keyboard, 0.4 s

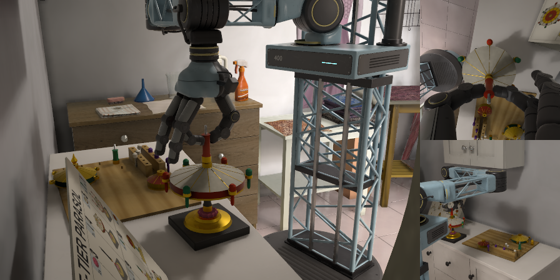R -14 271 847, 0 100 0, -85 0 -53, 11, tips 0 -20 157, 30 95 176, 0 14 159, -30 95 176. Base. Camera 1283, -1 30 95, 100 2 0

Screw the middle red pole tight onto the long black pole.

> a1 w2 e33 x11
